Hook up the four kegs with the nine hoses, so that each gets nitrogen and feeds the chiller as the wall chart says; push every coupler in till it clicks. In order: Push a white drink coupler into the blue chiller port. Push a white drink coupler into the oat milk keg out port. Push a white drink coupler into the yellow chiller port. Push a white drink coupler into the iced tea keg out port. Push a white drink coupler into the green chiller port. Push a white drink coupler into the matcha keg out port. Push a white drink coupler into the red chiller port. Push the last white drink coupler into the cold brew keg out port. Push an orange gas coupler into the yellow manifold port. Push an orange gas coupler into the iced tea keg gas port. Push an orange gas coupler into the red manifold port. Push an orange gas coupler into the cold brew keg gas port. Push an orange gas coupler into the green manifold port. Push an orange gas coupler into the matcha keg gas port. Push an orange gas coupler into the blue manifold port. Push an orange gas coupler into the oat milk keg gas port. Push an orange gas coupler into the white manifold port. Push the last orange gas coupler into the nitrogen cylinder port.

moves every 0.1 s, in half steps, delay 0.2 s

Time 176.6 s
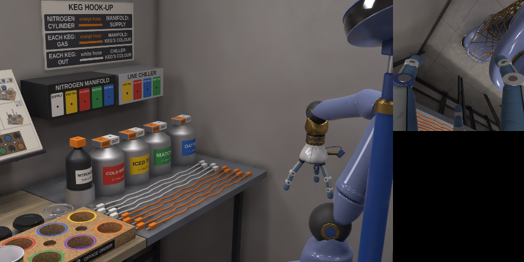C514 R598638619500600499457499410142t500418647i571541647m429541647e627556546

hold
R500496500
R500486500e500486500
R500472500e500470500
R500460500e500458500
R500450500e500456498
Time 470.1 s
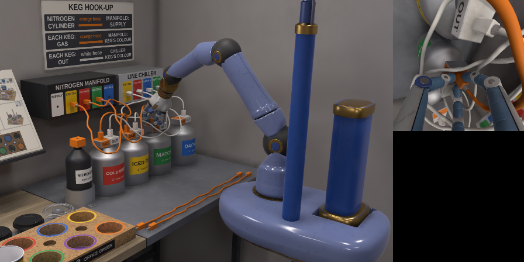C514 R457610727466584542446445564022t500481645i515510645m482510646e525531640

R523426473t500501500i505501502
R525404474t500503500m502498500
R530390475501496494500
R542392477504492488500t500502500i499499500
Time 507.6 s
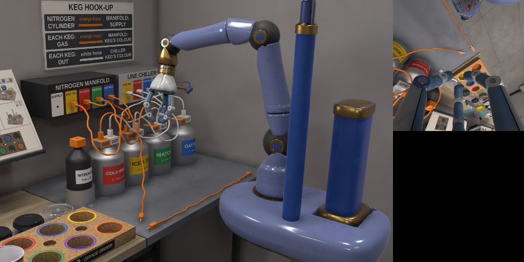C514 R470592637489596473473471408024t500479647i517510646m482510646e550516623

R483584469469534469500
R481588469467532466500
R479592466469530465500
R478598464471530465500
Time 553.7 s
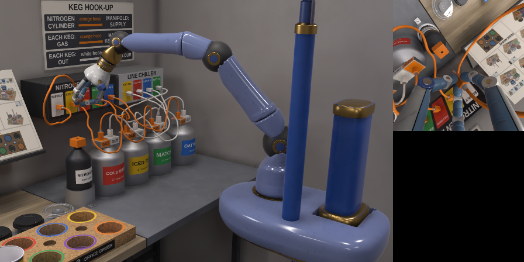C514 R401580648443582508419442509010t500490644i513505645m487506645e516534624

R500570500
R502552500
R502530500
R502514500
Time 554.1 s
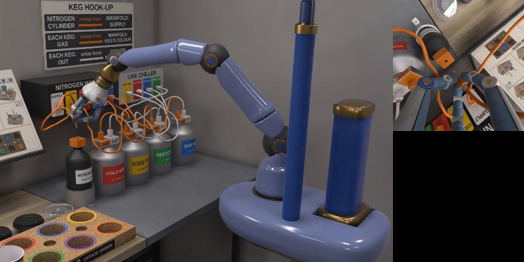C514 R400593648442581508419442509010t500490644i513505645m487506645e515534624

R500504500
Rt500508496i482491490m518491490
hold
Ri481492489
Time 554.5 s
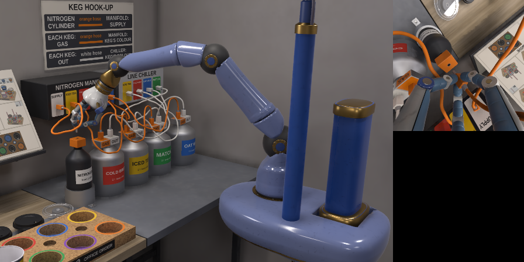C514 R400595648442581508419441509009t500490644i513505645m487506645e515534625

Rt500508496
hold
Rt500509496
Ri480493489
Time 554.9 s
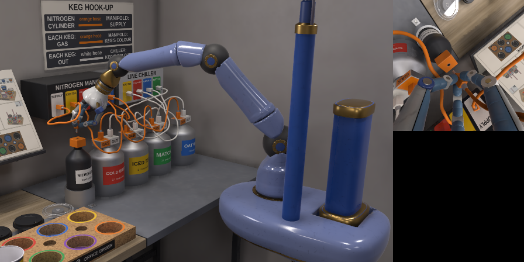C514 R400595648442581508419442509009t500490644i514503646m487505645e515534625

hold
hold
hold
R502506500496500497500
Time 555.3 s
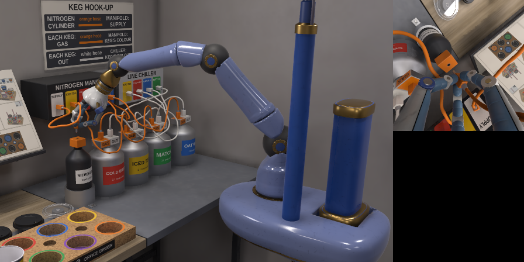C514 R400595648442581508419442509009t500490644i513503646m487505645e515534625

R502514500493500493500
R502516500493500493500
R500514500495500495500e488510500
R500510498494500497500
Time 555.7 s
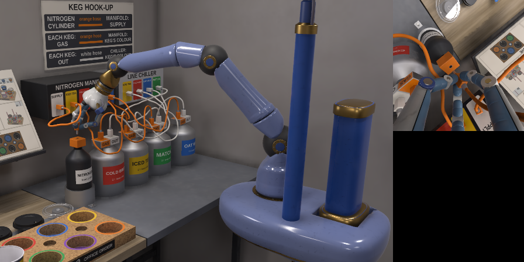C514 R400598648445583505417445511009t500490644i513504646m487505645e513536626

R500508498496500497500
hold
hold
hold
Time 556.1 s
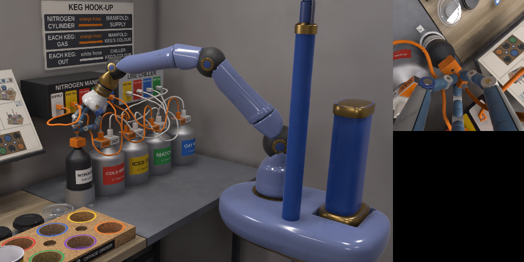C514 R400600648447584503416447512009t500490644i513504646m487505645e512537626

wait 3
R500500500
R500502500
R500504500
R502508500
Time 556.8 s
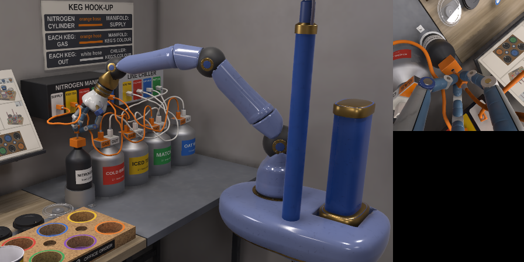C514 R400600648446584503416447512009t500490644i513504646m487505645e512537626

R502510500
R500508500
hold
hold
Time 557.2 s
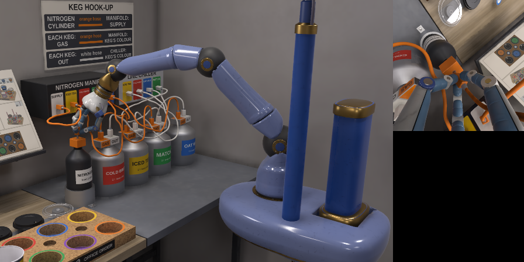C514 R400601648446584503416446512009t500490644i513504646m487505645e512537626

hold
hold
R500504500500500498500t500516490i471488480m527487481
R500510500499500496500t500522485i465484472m534483473
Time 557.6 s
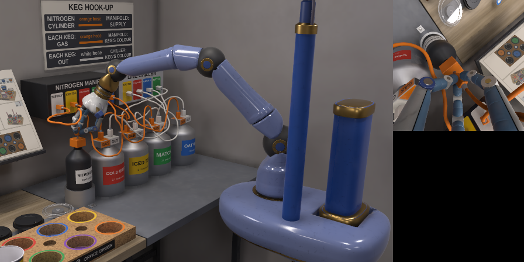C514 R400601648446584503416446512009t500490644i513504646m487505645e512537626

R498514502t500522485i464483471m534483472
R498518502
R498520502500500498500
R498520500501500496500
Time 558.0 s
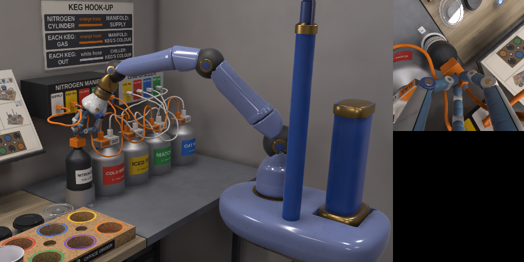C514 R400603648448585503416448513007t500493643i513503646m488505645e511538626

R498524502
R498524502
R496522501
hold
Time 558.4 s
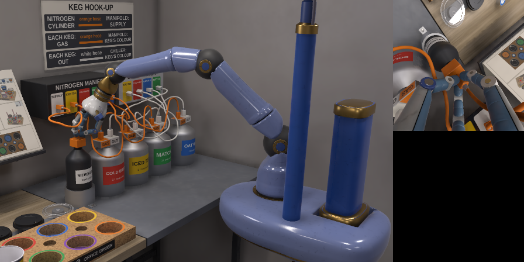C514 R401605648448586503415448512006t500494642i513503645m488507645e510539626

hold
hold
hold
hold
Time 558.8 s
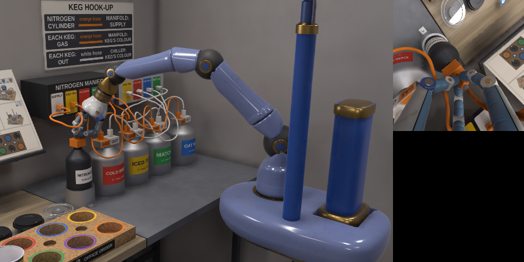C514 R401605648448586503415448512006t500494642i513503645m489507645e510539626

R496510501t500518487i466484472m532482473
R496504501t500509494i476490484m522487485
Rt500494501i494501496m504498497
R498504500t500485504i506507501m493504501
R504496501t500485504i507508501m492506502
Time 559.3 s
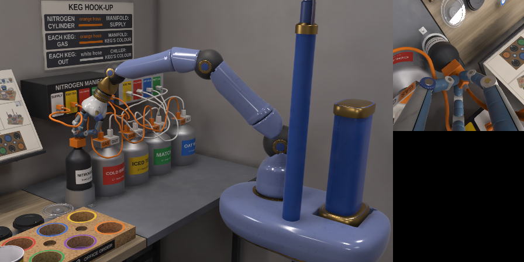C514 R400605648449586503415449513008t500492643i514502645m488506645e510539626

R510482500t500487504i507509502m492506502
R522466500t500488504i504508502m496503502
R529450497t500491502i503506501m497502500
R535432496t500492500i507505500m494503500
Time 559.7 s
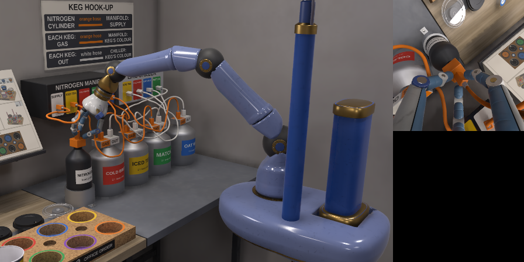C514 R403601648449586503415449512031t500476647i521511647m480512647e512537626

R542422493t500490499i513507499m489506500
R557426485t500490499i516508499m488507500
R575436476i514508499
R588452468t500497500i504502500
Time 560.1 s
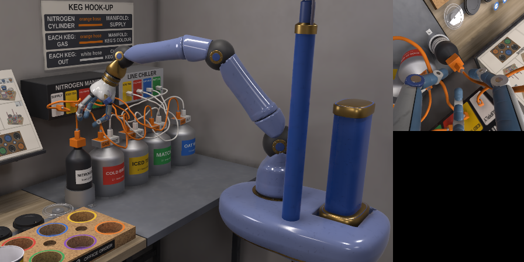C514 R412587646449586503415449513053t500465647i531518646m471516647e522529624

R593466465i498498500
R593472465496498489500
R595472467491496482500i497498500
R595472465495498491500
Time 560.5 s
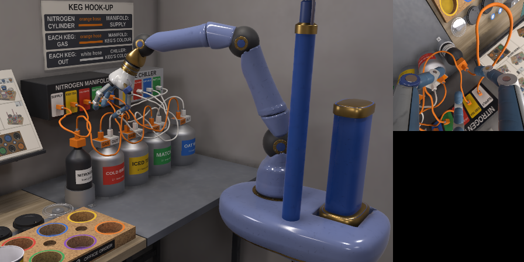C514 R431579640450587502414450513061t500462647i535520646m467519647e541519620

R593474465504502503500
R576480470507502507500
R548488481505500505500
R519496493
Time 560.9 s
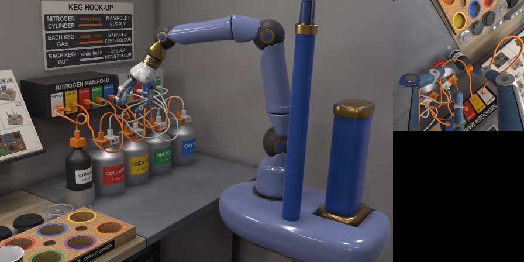C514 R449573633450586502414450513060t500462647i534519646m467519647e560514617

hold
hold
hold
hold
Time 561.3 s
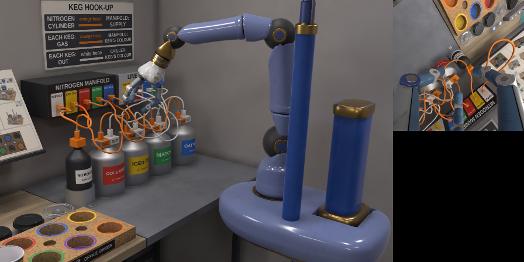C514 R452573632449586503415449512060t500462647i533519646m467519647e563514616

hold
hold
hold
hold
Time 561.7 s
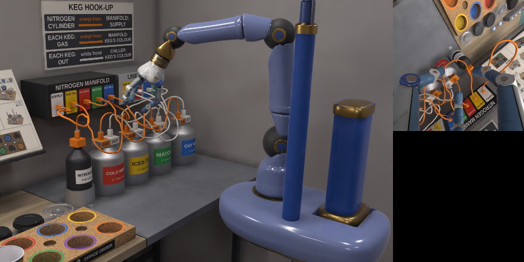C514 R452573632450586503415450512060t500462647i533519646m467519647e563514616

hold
hold
hold
hold
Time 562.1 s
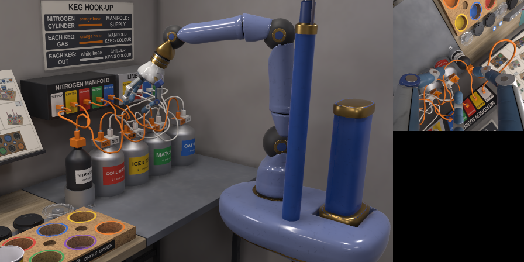C514 R452573632450586503415450512060t500462647i533519646m467519647e563514616

hold
hold
hold
hold
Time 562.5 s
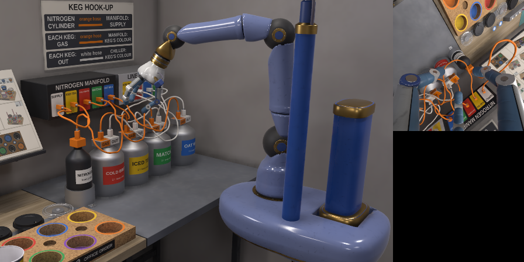C514 R452573632450586503415450512060t500462647i533519646m467519647e563514616

hold
hold
hold
hold
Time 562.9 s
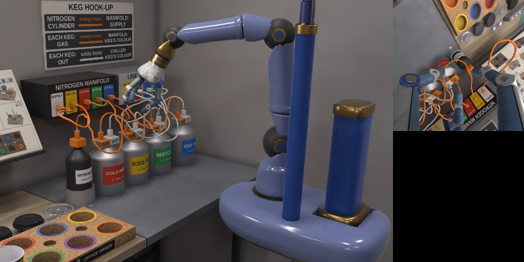C514 R452573632450586503415450512060t500462647i533519646m467519647e563514616

done
